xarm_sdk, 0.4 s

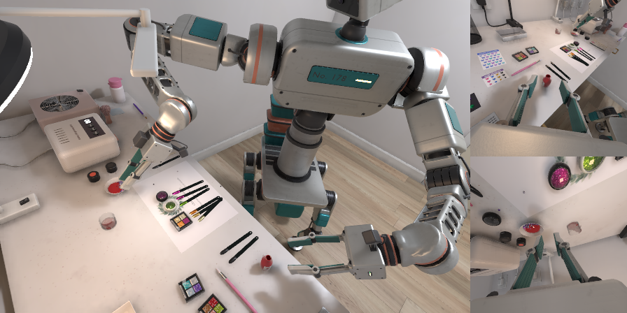R 461 -617 77, 31 -55 -78, 87 49 1, 27. L 638 -133 87, -8 -86 -50, -100 9 0, 56. Camera 923 -325 633, -75 3 -66, -7 99 11
right.set_servo_cartesian([461.0, -616.8, 77.4, 179.5, 39.0, 119.0])
right.set_gripper_position(161)
left.set_servo_cartesian([637.8, -132.7, 86.7, 179.8, -60.0, -94.9])
left.set_gripper_position(332)

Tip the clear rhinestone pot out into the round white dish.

right.set_servo_cartesian([433.0, -593.5, 66.0, 180.4, 21.5, 117.9])
left.set_servo_cartesian([637.7, -132.5, 86.8, 179.8, -60.0, -94.9])
